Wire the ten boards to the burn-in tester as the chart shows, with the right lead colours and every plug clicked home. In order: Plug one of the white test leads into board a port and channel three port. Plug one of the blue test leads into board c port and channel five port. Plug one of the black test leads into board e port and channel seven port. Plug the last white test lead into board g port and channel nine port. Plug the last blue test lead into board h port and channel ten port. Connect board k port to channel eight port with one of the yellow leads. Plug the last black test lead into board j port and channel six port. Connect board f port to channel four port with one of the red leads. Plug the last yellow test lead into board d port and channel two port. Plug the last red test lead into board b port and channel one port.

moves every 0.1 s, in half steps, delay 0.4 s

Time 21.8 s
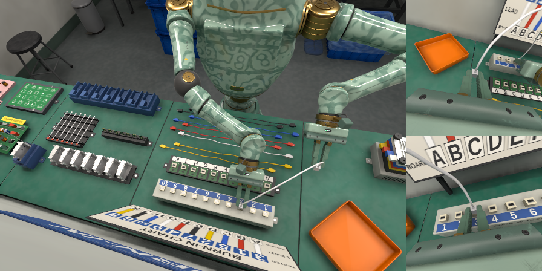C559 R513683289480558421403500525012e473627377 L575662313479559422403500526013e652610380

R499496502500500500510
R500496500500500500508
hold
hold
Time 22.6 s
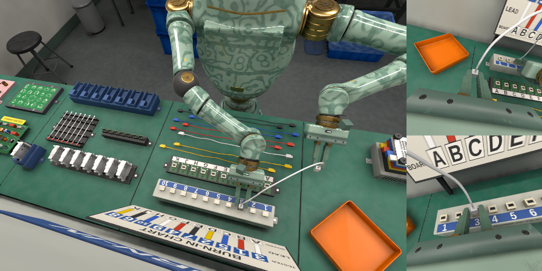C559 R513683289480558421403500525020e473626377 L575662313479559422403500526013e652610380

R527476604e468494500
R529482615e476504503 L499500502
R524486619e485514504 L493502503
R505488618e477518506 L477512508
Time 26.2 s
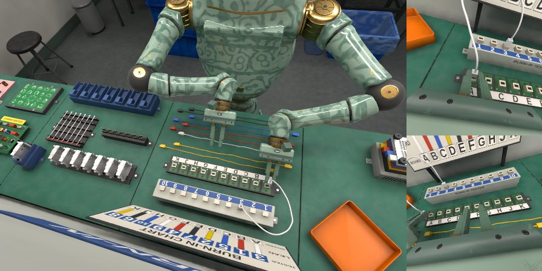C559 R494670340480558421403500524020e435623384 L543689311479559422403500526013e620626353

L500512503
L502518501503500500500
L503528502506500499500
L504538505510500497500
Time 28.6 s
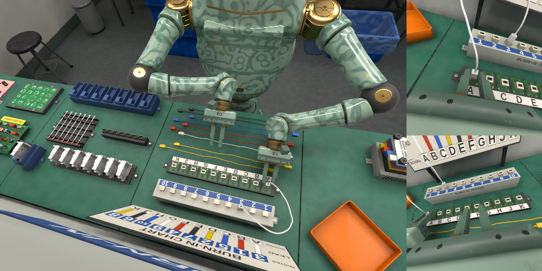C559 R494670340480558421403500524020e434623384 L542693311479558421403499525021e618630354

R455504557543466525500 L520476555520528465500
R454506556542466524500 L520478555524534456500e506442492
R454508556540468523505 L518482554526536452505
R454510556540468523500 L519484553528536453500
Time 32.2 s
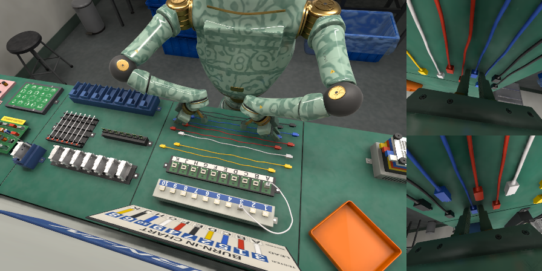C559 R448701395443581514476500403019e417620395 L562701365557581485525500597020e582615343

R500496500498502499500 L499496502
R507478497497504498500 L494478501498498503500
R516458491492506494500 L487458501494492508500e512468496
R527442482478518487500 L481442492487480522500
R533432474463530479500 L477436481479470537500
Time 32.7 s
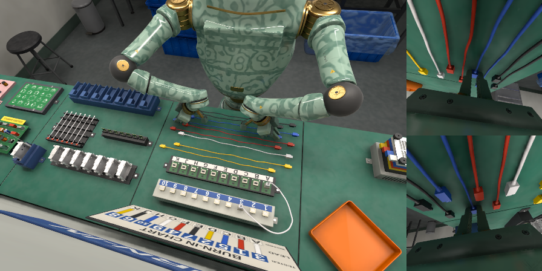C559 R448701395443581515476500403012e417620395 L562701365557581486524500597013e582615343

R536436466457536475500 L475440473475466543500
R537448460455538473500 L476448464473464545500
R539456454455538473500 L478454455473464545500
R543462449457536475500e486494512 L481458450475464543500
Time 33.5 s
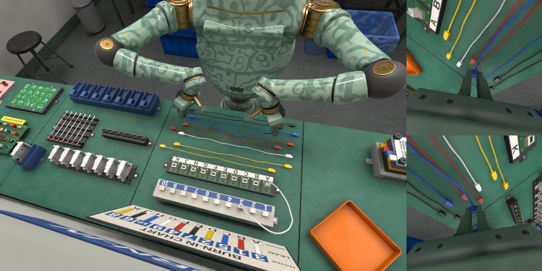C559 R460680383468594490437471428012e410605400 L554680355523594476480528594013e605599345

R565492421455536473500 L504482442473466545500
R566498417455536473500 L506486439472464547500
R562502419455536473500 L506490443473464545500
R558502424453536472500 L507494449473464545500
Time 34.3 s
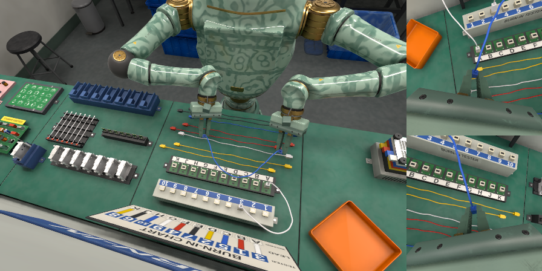C559 R484675353484582444404475490012e423612389 L553671331486582444421525556013e630607357

R530506401484512491500e553510481 L503484475490488515500
R511506400e536490484 L503482492497496505500
R490504395e524482487 L502484501
R477504394e519486491 L502490501
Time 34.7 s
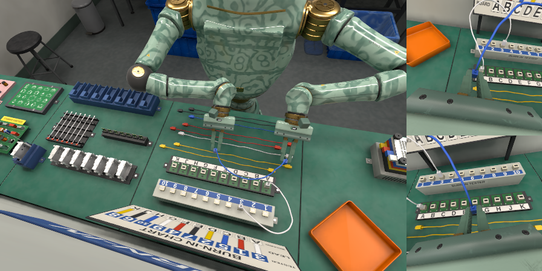C559 R496676334480562424403497523012e439625382 L554670320479562424404503529013e635616361

R474504404e517490493
R478504423e517494493 L498498499
R483502444e513496495
R488500462499498502500e512498496 L500498500
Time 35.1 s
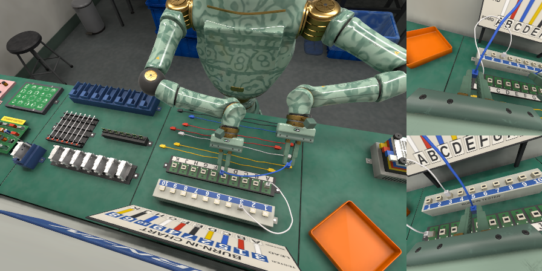C559 R498677312479559422404501527012e446623379 L555666318479559422403500525013e636615362

R493500483
hold
hold
hold
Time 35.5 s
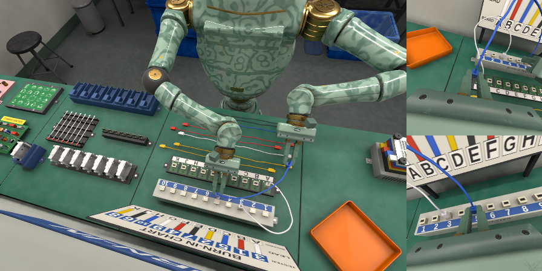C559 R494678297479559422404501526012e448622378 L555666318479559422403500525013e636615362

R500500500
hold
hold
hold
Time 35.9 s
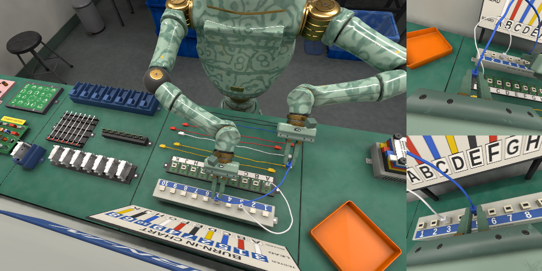C559 R493678295479558422403500526012e449622378 L555666318479559422403500525013e636615362

R499506502
R502514501502500501500
R502518501
R502518501
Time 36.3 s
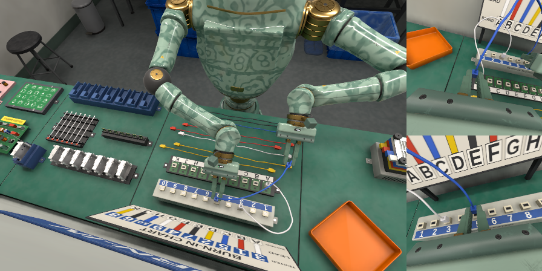C559 R493678295479559422403500526012e449622378 L555666318479559422403500525013e636615362

R500520503
R499526502503500500500
R498538503508500499500
R498542503511500498500
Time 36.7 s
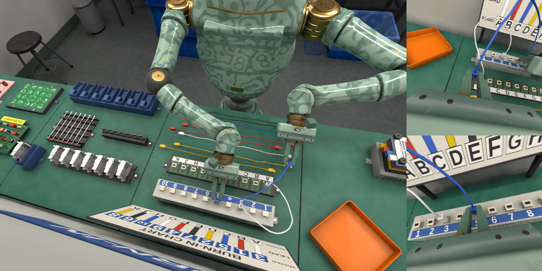C559 R493681295479559422403499526012e450623378 L555666318479559422403500525013e636615362

R496542502512500496500
hold
hold
hold
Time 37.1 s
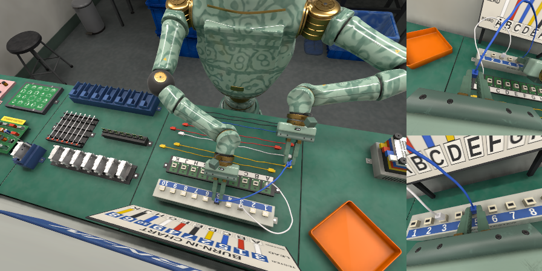C559 R493683295479558421403499526012e451626379 L555666318479558422403500525013e636614362

R499520502507500497500e501498498
R499502502503500500500e500490497
R500498500502500501500
R500498500500500500510
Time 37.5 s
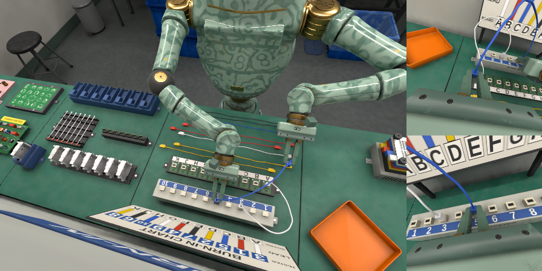C559 R493683295479558421403499525012e451626379 L555666319479559422403500525013e636615362

R500498500500500500508
hold
R499498502
R501496506
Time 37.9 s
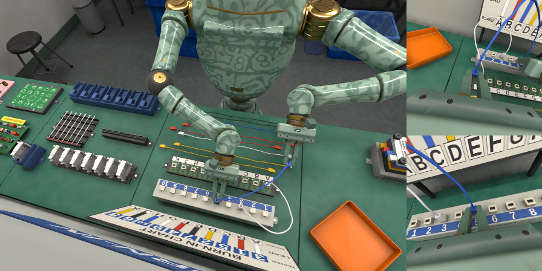C559 R493683295479558421403499525022e451625378 L555666318479559422403500525013e636615362

R506488523
R513480548
R521476578e472494505
R525478603e474498506
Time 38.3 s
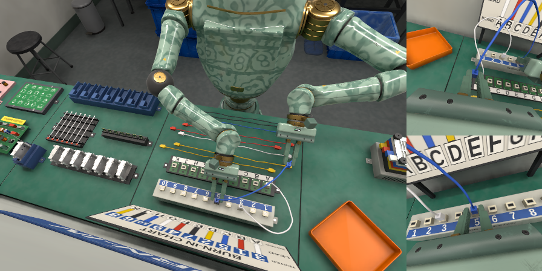C559 R493683295479558421403499525020e451624378 L555666318479559422403500525013e636614362

R527482614e481510509 L499500502
R525486618e489518509 L493502503
R506488617500502500500e481522513 L475510507
R481486611e465520519 L455518512
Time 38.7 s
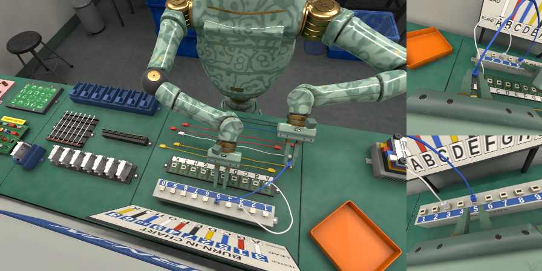C559 R497679307479558421403499525020e447623379 L555666318479559422403500525013e636615362

R444480588e439504528 L426530519
R413480561e416488539 L402540522
R402480536e408474548 L395552514
R406484522e416470551 L401560502
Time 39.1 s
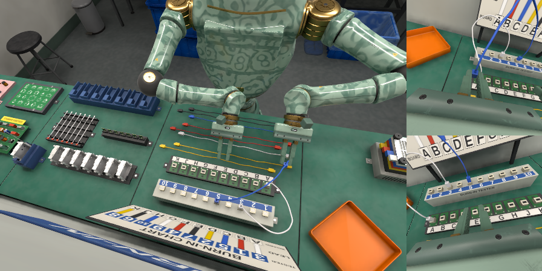C559 R499675335480558421403500525020e439627383 L550668319479559422403500525013e630617358

R432488513e440474541 L426558487
R460492509 L453552477
R483496503 L477540474
R493498500 L489528478e485502497
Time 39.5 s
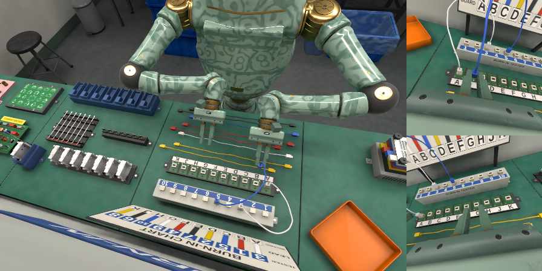C559 R482671344480558421403500525020e425624390 L531678321480559422403500525013e613625350

L496514488
L499504494
hold
hold
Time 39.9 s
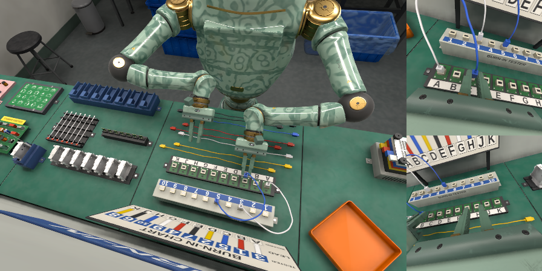C559 R474670346479558421403500525020e416621396 L522688317480559422403500525013e600631348

hold
hold
hold
hold
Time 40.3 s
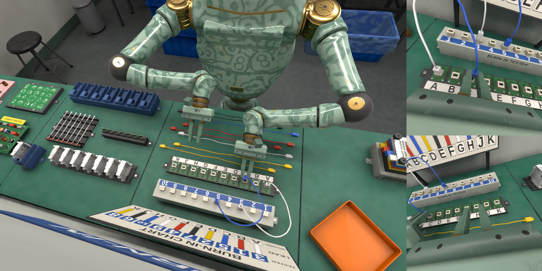C559 R474670345479558421403500526020e416620396 L521689315479559422403500525013e599631348

hold
L502506501
L504512501
L503516502
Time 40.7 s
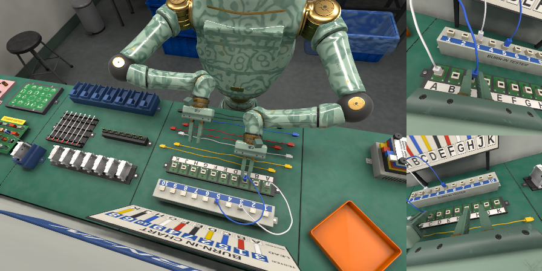C559 R474670345479558421403500526020e416620396 L521689315479559422403500525013e599631348

L502518501
L500520503503500500500
L503524502
L505534503508500499500
R500500500 L505536506510500497500e496502499
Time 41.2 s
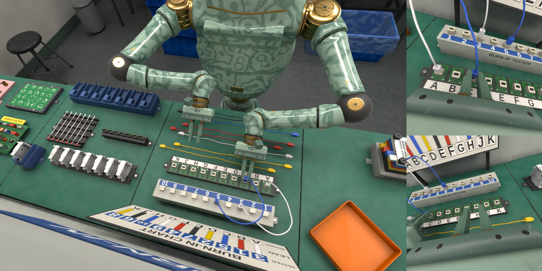C559 R474670345479558421403500526020e416620396 L522691315480559422403500525013e599632348

L505538506512500496500e494502498
hold
hold
hold
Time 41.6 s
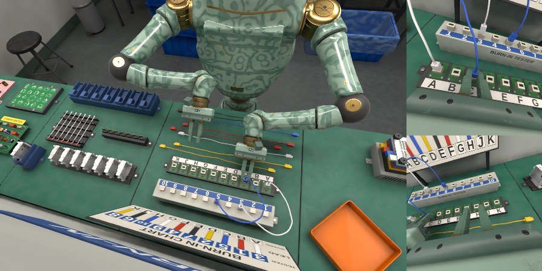C559 R474670346479558421403500526020e416620396 L522694315479558421403500526013e599634349

L503518502507500497500
L502502501503500500500
L500498500500500500500
L500496500500500500510
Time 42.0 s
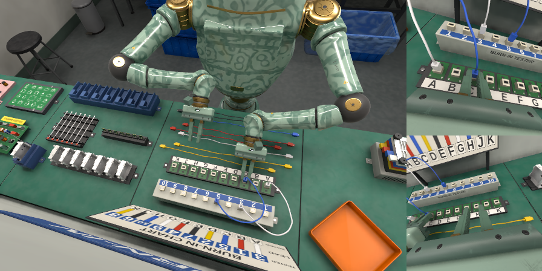C559 R474670346479558421403500526020e416621396 L522694315479558421403500526013e599633348

L500496500500500500508
hold
hold
R499500504502500501500 L502498504
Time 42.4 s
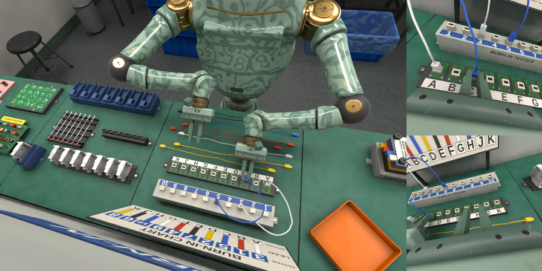C559 R474670345479558421403500526020e416621396 L522694315479558421403500526013e599634348

R497502515505496503500 L507486522
R491506528511490508500 L516474540e515496503
R486510534526478516500 L523470555502504497500e522490503
R484512537538468522500 L528470561505508489500e526486501
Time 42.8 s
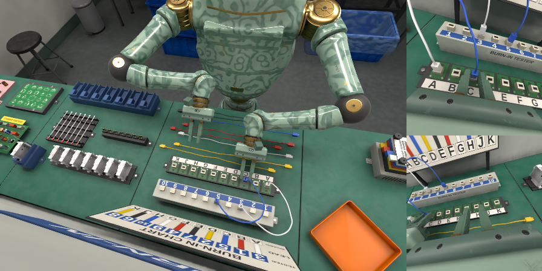C559 R474670346479559422403499526020e416621396 L522693316479558421403500526021e599634348

R480512540543466525500 L534472563513518475500e527470497
R480510542542468524500 L536476560521528463500e526452491
R480510547540468523500 L538480558525534457500e521442490
R479510551540468523505 L539486556525536454505e514442490
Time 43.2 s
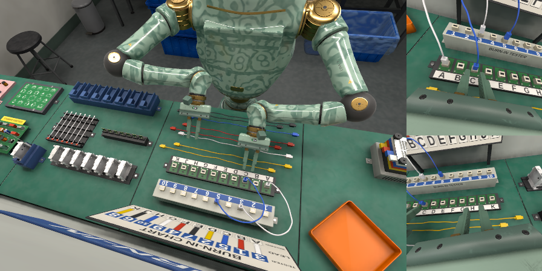C559 R472671351482567428402488513020e413617398 L526688325479560423404501528021e602633349

R479510554540468523500 L537490552526538452500
R477512557540470523500 L538492551528536453500
R478514560540470523500 L541492553528536453500
R479516561540468523500 L545494558526536452500
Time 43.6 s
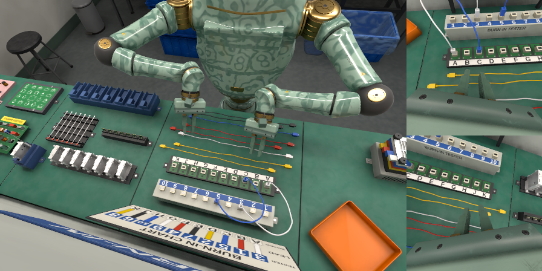C559 R467674361484584448406471482020e408608402 L533683337482576437415520549021e608624348

R482518561540468523500 L547496562526538452500
R482522561540470523500 L550498562526538452500
R483524559540470523500 L546502559528536453500
R483526559540468523500 L543508557528536453500
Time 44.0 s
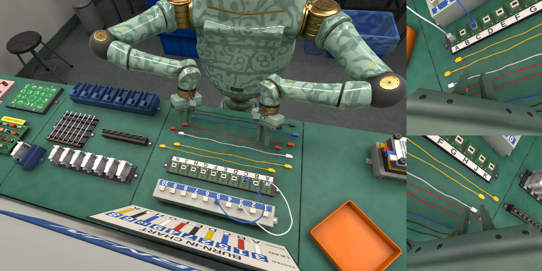C559 R462677374479593470419466452025e407602404 L542681349495590457441533574026e609613346

R484528557539468525500 L541512553526536452500
R486528559539470525500 L539516549526536452500
R488528560538470522500 L538520546526536452500
R489528558537472521500 L538524546527536455500
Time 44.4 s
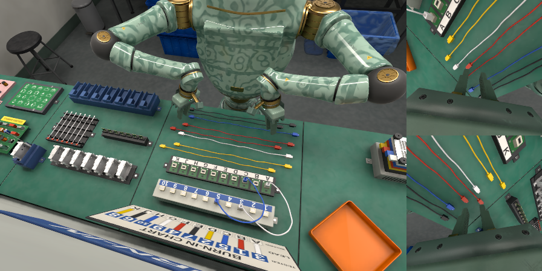C559 R458682388466594494442474422025e411601399 L553682363520595475480529594026e601605344

R486526559532476517500 L535530541522530462500e444536500
R485526556524482514500 L531536532516524470500
R490524539514490508500 L520536521510514482500
R495522521e502530501 L509532511
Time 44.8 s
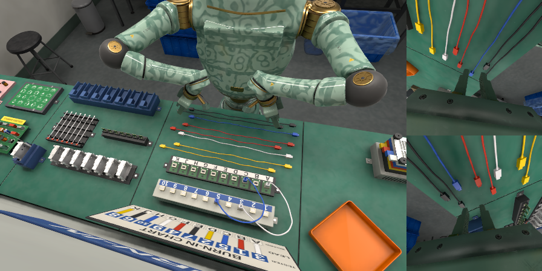C559 R455688400450586510465491407025e420604391 L561686373546587484514511598026e587606342

R500514507500500500500 L502520504
hold
hold
hold
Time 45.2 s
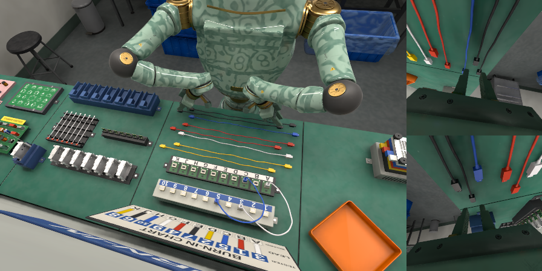C559 R453693409443581515474500403025e424609388 L565693378557581484527500596026e581613343

R497510498500498500494 L501510498500500500494
R494520498500496500500 L502520497
R496526499 L504524498500502500500
R500526500 L501524498
R502518501498500499500 L500518500
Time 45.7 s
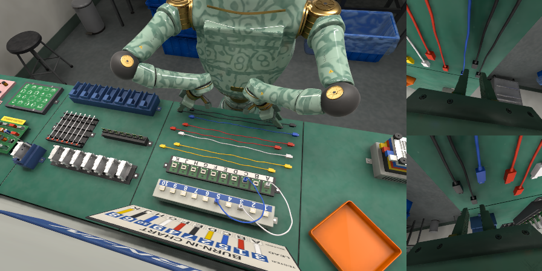C559 R453694409443581515474500403023e423612389 L565695378557581484526500596026e581616343

R500510500 L499512502
R500504500
hold
hold
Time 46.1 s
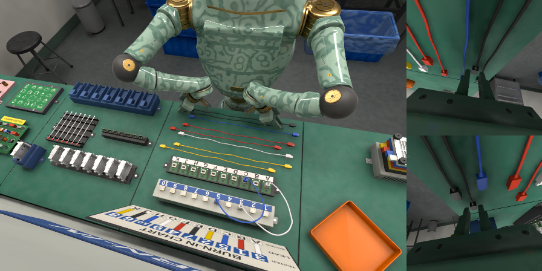C559 R452700409443581514476500403019e423617389 L566700378557581484527500596020e581620344

R500500500500500500480 L500502500500498500480
hold
L500500500499500502500
hold
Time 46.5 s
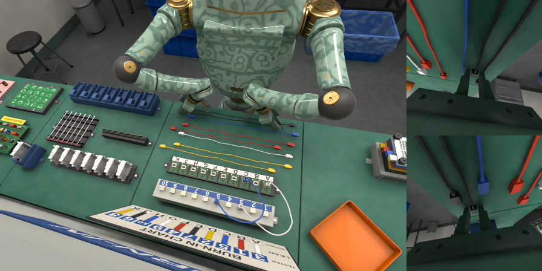C559 R452701409443581514476500403019e423617389 L566701378557581484527500596020e581621344

R500498500 L498500499
R504488498 L496490499
R511478491497504498500 L488476496497496505500e502484497
R522470464484512491500 L470462487491488516500
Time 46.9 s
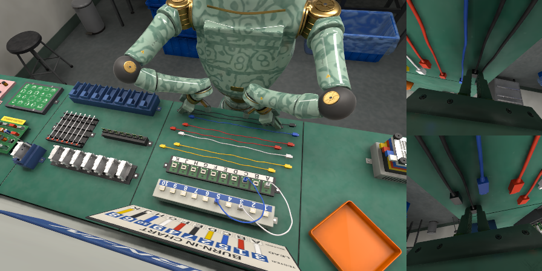C559 R452701409443581514476500403012e423617389 L566701378557581484527500596013e581621344

R532464440473522483500 L454454475486478527500
R534456431464530478500e468460521 L448452463479470537500
R528452432457536475500e457468533 L449452454475464543500
R525452437455538473500e458470536 L457454450475462546500
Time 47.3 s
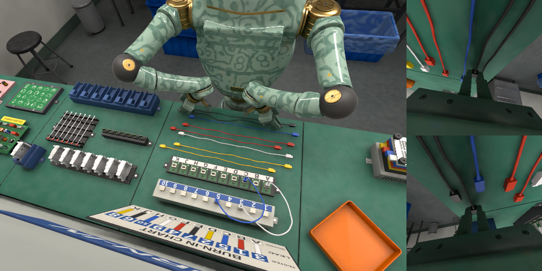C559 R454697405446583512472496404012e423613389 L563696376553583484523504597013e582617343

R525454437455538473500 L462454449475462546500
R525458432452536474500 L467456445472462547500
R526464431452536474500 L470462445472464547500
R530472426453538472500 L471468441472464547500
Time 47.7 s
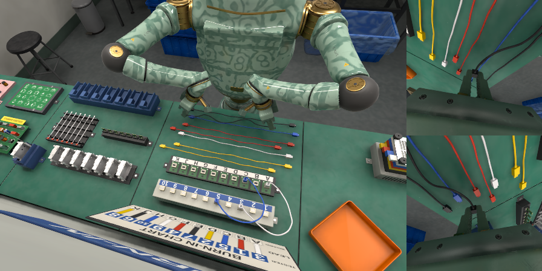C559 R461687391463593497446476419012e416605395 L552686367531593480493524597013e592608343

R532480420456538472500 L471474436474462548500
R532488415455536473500 L474482433474462548500
R534494416453536472500 L473488430472462547500
R531496424453536472500 L474494436473464545500
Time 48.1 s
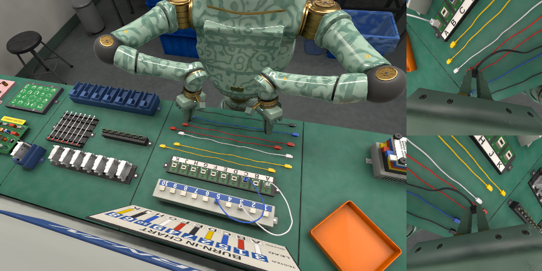C559 R466680377476594475424466444012e412603398 L546678356508594467461533586013e602604344

R527496433453538472500 L477496442473464545500
R521496442452538474500 L483498451474462548500
R519496445454536475500 L486496461474464548500
R519496435458534476500 L488490465475466543500
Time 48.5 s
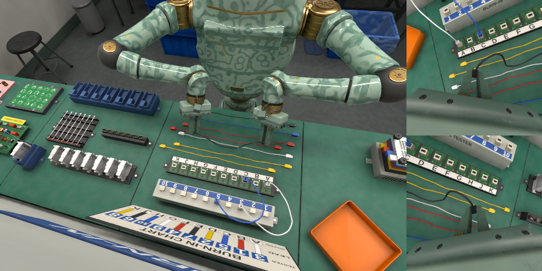C559 R473678359484585450406471480012e413607397 L540675341489585449428529563013e611608347

R517496419463530479500 L490486466478470536500
R510500402476516488500e536514476 L494482474487482522500
R501504391491504496500e530488475 L498482482
R487504386e525480478 L499488484
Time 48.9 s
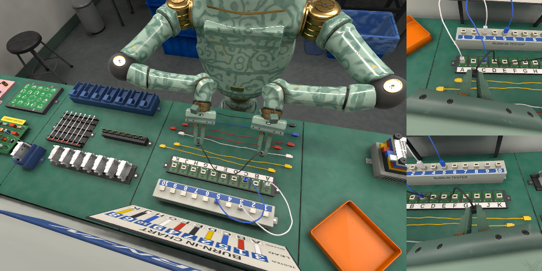C559 R478677344482565427402492518012e419620393 L536673330479565427406507533013e614620349

R476506388e521484483 L498496486
R476504402e520488485 L497498490
R479504425e519494487 L498500496
R485502445e517498490
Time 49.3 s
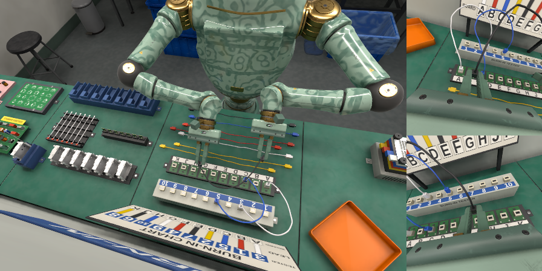C559 R479677324479559422404500526012e425621389 L535670325479559422403499525013e614622350

R489502463e513498492 L500498500
R494502481
hold
hold
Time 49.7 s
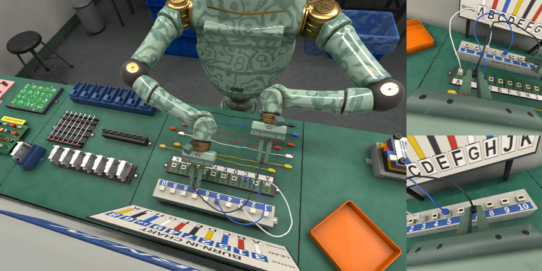C559 R474678304479559422403500526012e430619386 L535670323479559422403499525013e614621350

hold
hold
R502506501
R502514501
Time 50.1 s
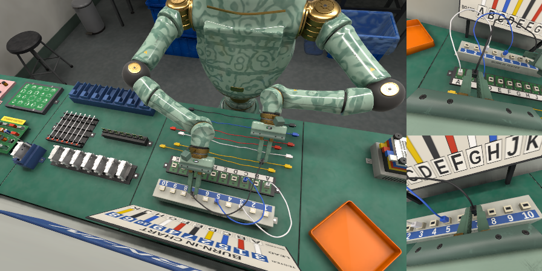C559 R473678300479559422403500526012e431619384 L535670323479559422403499525013e614621349

R502518501
R502518501
R500520503
R498526503503500500500
R498536503508500499500
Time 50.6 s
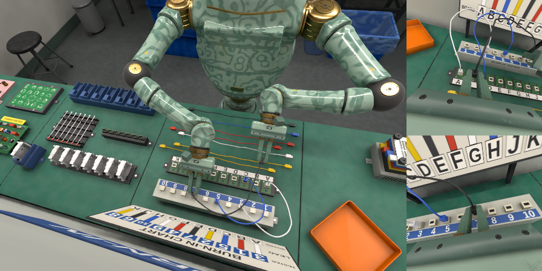C559 R473681300479559422403500526012e432620384 L535670323479559422403499525013e614621349

R497540505511500498500
R497542505
hold
hold
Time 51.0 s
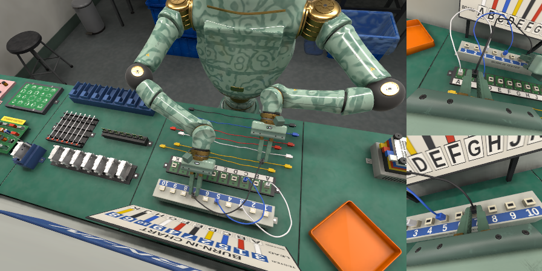C559 R473684300479558421403500525012e433622385 L535670323479559422403499525013e614621349

hold
R498520503507500497500e501496498
R499502502500500500500
R500498500
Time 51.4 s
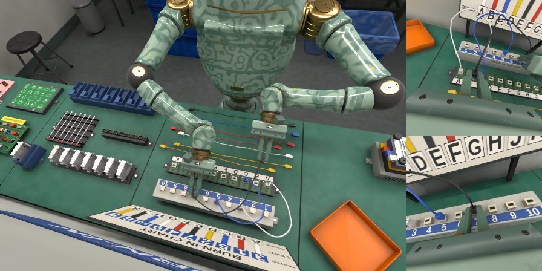C559 R473684300479557421403499525012e433623385 L535670324479559422403499525013e614621350

R500498500500500500510
R500498500500500500508
hold
hold
